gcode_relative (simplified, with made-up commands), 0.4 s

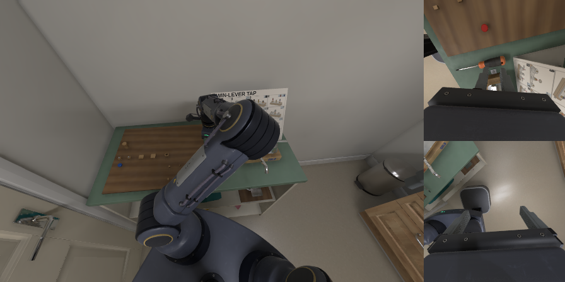R 331 -351 1286, 0 0 -100, 0 -100 0, 110. L 454 237 1002, 1 -1 -100, 98 22 1, 24. Base. Head 25 52. Camera 41 31 1583, 56 27 -78, 43 -90 0

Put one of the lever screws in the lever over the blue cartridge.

T1 G91 G1 X0.0 Y0.3 Z0.1
T2 G91 G1 X-46.2 Y86.2 Z-7.0 A0.0 B0.0 C-6.3 S24.3
